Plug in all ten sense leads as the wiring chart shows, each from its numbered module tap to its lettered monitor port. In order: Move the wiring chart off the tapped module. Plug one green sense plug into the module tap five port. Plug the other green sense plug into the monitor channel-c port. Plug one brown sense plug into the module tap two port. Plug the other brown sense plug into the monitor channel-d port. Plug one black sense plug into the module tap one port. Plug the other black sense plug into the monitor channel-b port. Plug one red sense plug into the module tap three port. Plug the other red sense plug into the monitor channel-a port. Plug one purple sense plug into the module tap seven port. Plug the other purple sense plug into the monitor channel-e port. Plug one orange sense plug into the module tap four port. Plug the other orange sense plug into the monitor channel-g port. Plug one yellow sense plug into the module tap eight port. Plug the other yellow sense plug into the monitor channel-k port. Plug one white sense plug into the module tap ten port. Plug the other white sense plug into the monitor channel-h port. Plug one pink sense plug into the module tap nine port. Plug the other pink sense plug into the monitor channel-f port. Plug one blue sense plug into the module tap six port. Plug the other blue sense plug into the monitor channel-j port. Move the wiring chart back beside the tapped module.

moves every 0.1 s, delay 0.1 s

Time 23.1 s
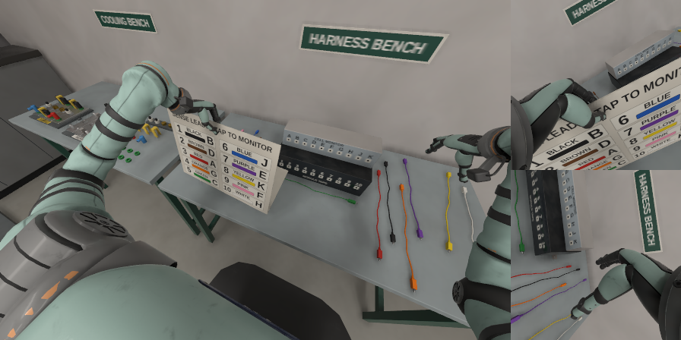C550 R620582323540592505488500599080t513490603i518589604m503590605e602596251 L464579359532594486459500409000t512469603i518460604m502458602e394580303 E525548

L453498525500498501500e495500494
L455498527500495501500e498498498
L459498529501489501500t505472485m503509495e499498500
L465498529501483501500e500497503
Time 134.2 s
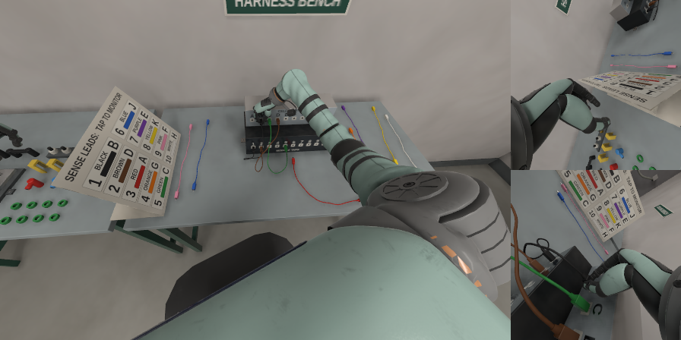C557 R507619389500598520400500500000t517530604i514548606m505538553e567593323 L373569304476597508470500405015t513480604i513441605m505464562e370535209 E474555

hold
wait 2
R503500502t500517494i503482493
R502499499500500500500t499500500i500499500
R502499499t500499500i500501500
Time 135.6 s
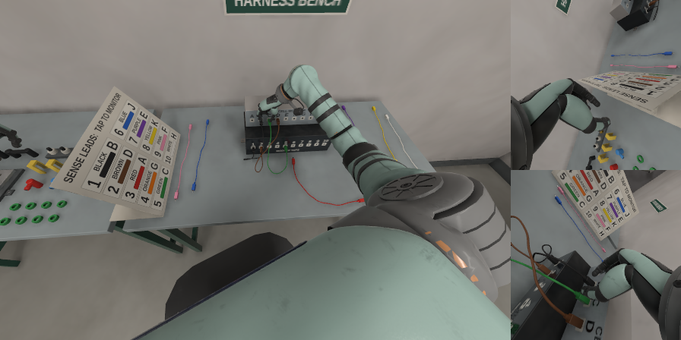C557 R517613379503598521401500514015t514520605i513560605m506536559e580595315 L373569304476597507470500405015t513480604i513441605m505464562e370535206 E474555

R550513464499521500500t499500500m500500502e545513455
R550514464499522500500m500500502e540511451
R550514465499522500500e535510448
R550515465499521500500e530508445
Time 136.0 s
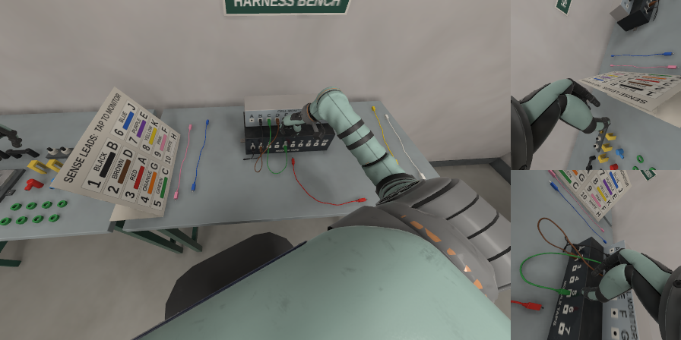C557 R541619362509598518413499549015t513520605i513559605m506536562e598600293 L373569304476597507470500405015t513480604i513441605m505464562e369535207 E474555

R550515464498521500500m500500501e524506442
R550515464498522500500e517505439
R550515464499522500500e511504438
R550515464499522500500e505503437
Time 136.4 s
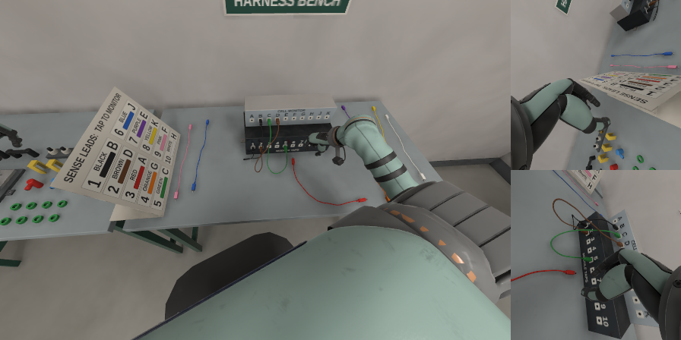C557 R561625348512598513430499572015t513520605i513559605m506536562e607603266 L372569304476597507470500405015t513480604i513441605m505464562e369535207 E474555

R551515465499522499500e499502438
R551515465499522499500e494499440
R551515464499522500500e489497442
R551515464500522500500e485496447
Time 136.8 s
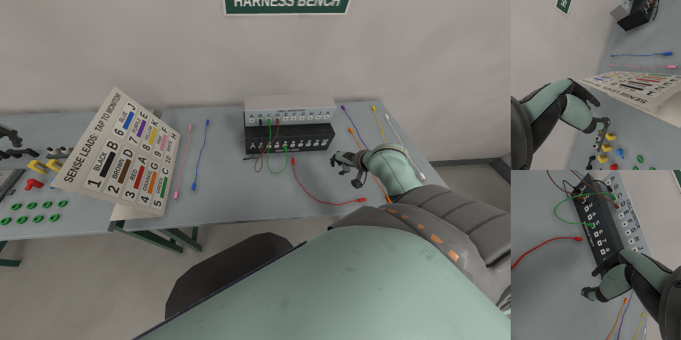C557 R586633331515599507462499592015t513520605i513559605m506536562e604602240 L372569304476597507470500405015t513480604i513441605m505464562e369536208 E474555

R550515464500522499500e482495453
R548516466499521499500e481496461
R544517469499519500500e481497469
R528519480500512500500e484501482
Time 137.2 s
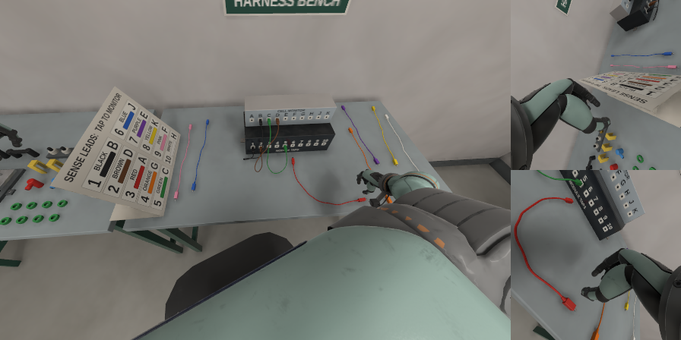C557 R604639319516599502487500599015t513520605i513559605m506536562e597600223 L372569304476597508470500405015t513480604i513441605m505464562e369535208 E474555

R511520492e487506494
R503514498499501499500
R501506500
hold
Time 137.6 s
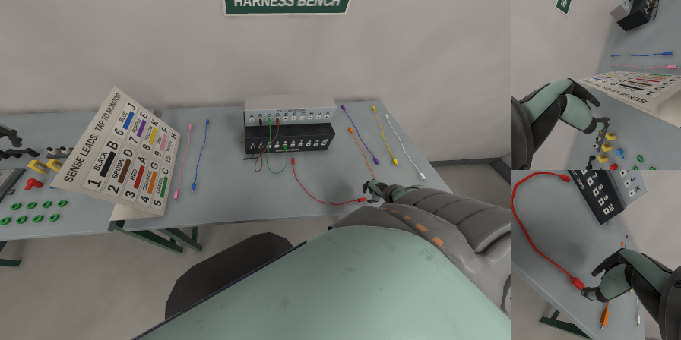C557 R606645316517599501491500600015t513520605i513559605m506536562e594602221 L372569304476597507470500405015t513480604i513441605m505464562e369535208 E474555

hold
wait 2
R500499500
R499499500
hold
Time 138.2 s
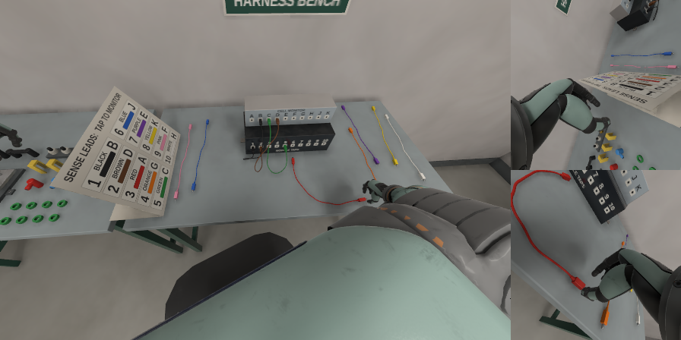C557 R606645317517599501491500600015t513520605i513559605m506536562e593602221 L372569304476597507470500405015t513480604i513441605m505464562e369535208 E474555

hold
hold
R500509501500496500500
R499518501500492500500
R499518501500493500500
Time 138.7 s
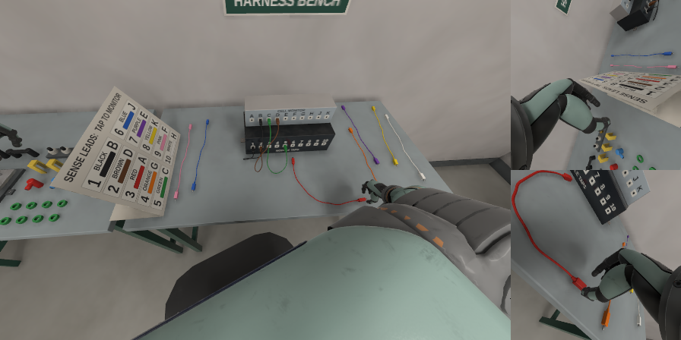C557 R606648317517599502487500599015t513520605i513559605m506536562e594602222 L372569304476597508470500405015t513480604i513441605m505464562e369535208 E474555

R500514500
R500508500
R500503500
hold
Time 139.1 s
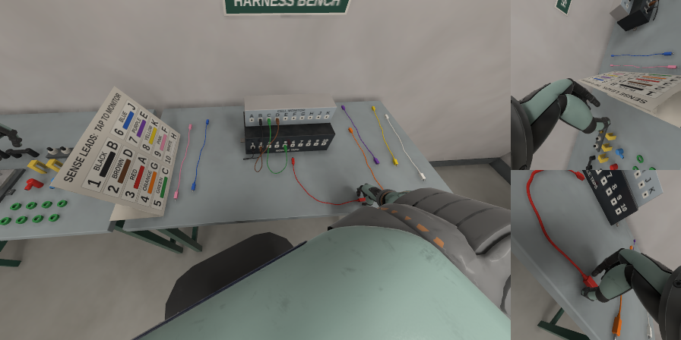C557 R606654317517599503483500598015t513520605i513559605m506536562e594602222 L372569304476597507470500405015t513480604i513441605m505464562e369535208 E474555

hold
hold
Rt500503500i500498500
Rt500506500i500496500
hold
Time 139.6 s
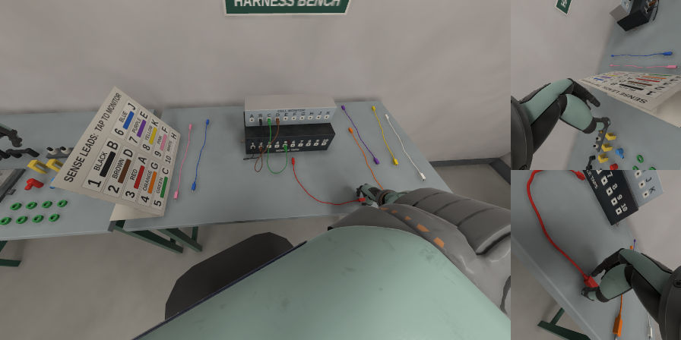C557 R606654317517599503483500598013t513522605i513558605m506536562e594602222 L372569304476597508470500405015t513480604i513441605m505464562e369535208 E474555

Rt500506500i500496500
Rt500506500i500496500
Rt500506500i500496500
Rt501506499i500495500
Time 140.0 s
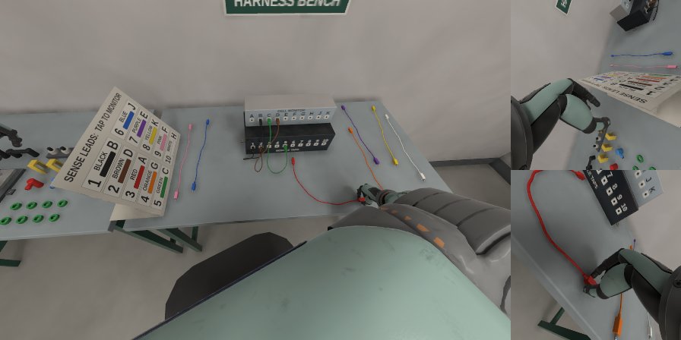C557 R606654317517599503483500598005t512527605i513553605m506536562e594602222 L372569304476597508470500405015t513480604i513441605m505464562e369535208 E474555

R501498500t501507499i500495500
R501491500t501505499i501495500
R500482500i501496499
R500479500t501507498i502492497m500500498
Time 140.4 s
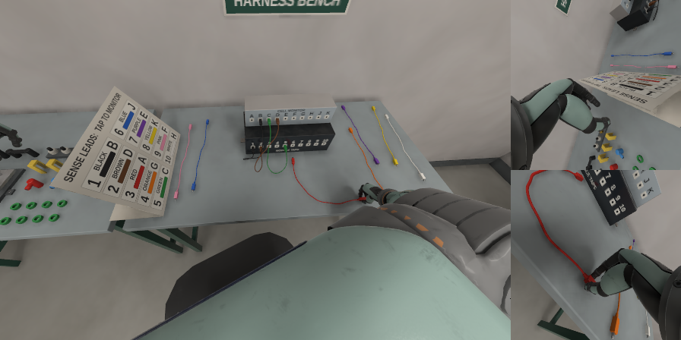C557 R606650317517599503483500599001t512530605i513551606m506536562e595601221 L372569304476597507470500405015t513480604i513441605m505464562e369535208 E474555

R500481500t501509497i501491496m500500497
R500489499t501510497i501490497
R500496500t501510497i501491497m500500497
Rm500500497
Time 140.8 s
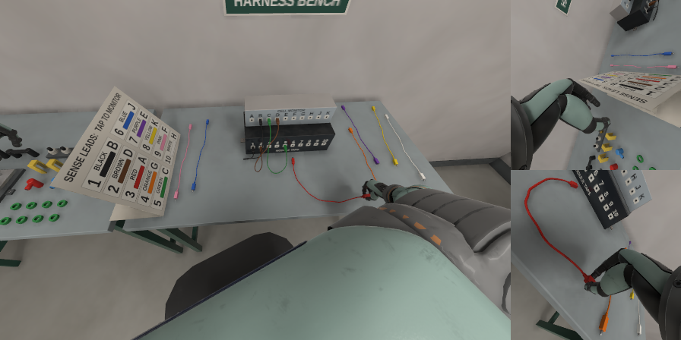C557 R606645317517599503483500598000t512530605i513550605m506536559e597599221 L372569304476597508470500405015t513480604i513441605m505464562e369535208 E474555

hold
R501497500t501512496i502489496m500500497
R507486501500496500500t501515495i502486495e509492501
R516477504500493500500m500500497e522482504
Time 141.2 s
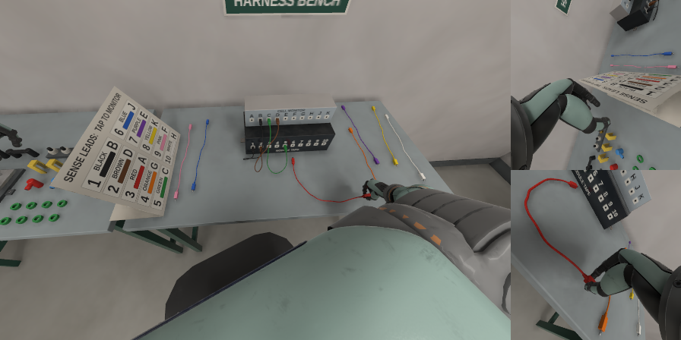C557 R608641317517599503479500598000t512531605i513550605m506537556e599598221 L372569304476597508470500405015t513480604i513441605m505464562e369536208 E474555

R534483509500490500500e532475511
R551492514500488500500t502515495e534475520
R559496516500487500500m500501498e529480527
R561498517500487500500e523488534
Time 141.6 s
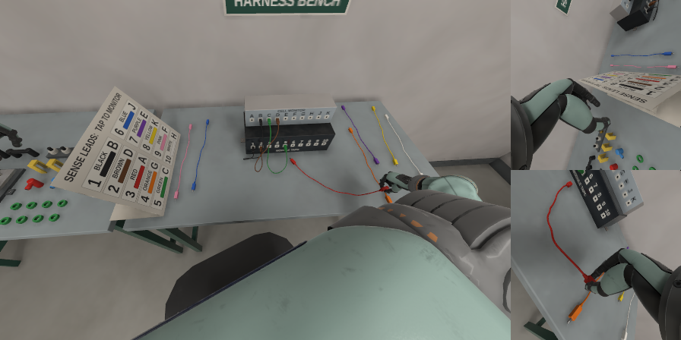C557 R627638323516599506463501593000t512531605i513550605m506537554e613587230 L372569304476597508470500405015t513480604i513441605m505464562e369535208 E474555

R560499518500486500500e519494542
R552499520500484499500
R516497522501482499500
R478497523501480499500
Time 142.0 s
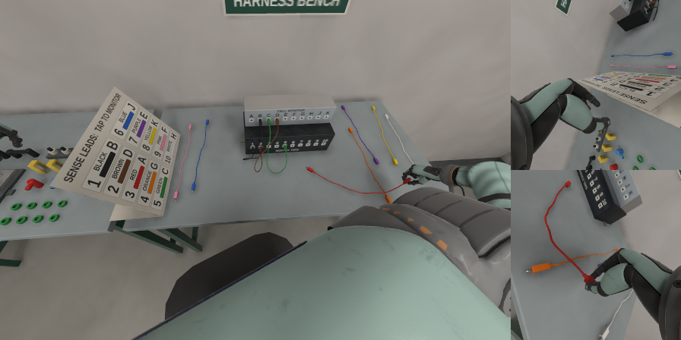C557 R645638332513599510441499581000t512531605i513550605m506538553e619585249 L372569304476597507470500405015t513480604i513441605m505464562e369535207 E474555

R454498519500482499500
R442498514499485500500
R438498512500487500500
R437499512500487500500
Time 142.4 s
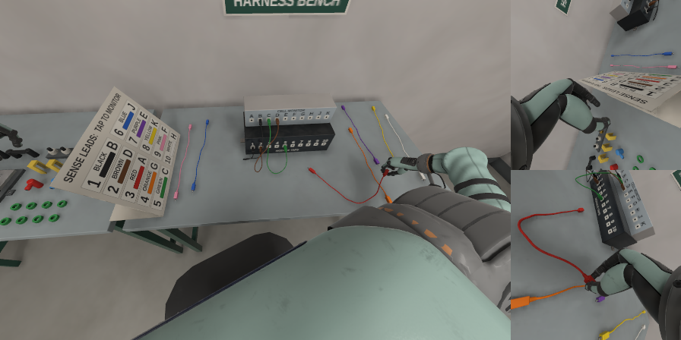C557 R622638340512598513423501564000t512531605i513550605m506538553e619587252 L372569304476597507470500405015t513480604i513441605m505464562e369535208 E474555

R437499513500487501500
R438499513500487501500
R438499513500487501500
R438499513499487501500e493510525
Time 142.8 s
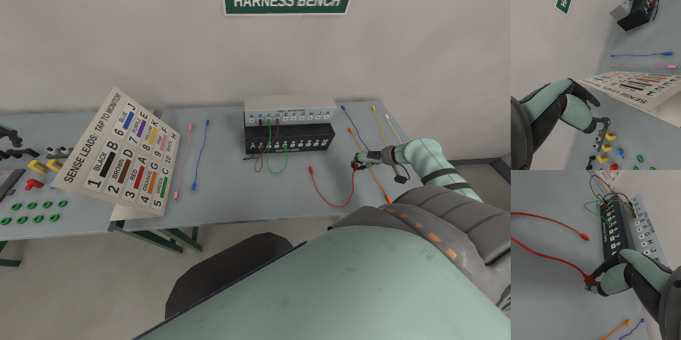C557 R595638346509598515412501548000t512531605i513550605m506538553e617590258 L372569304476597507470500405015t513480604i513441605m505464562e369535208 E474555

R437498513500487501500
R437498513500487501500
R438498512500487501500
R438498512500487501500
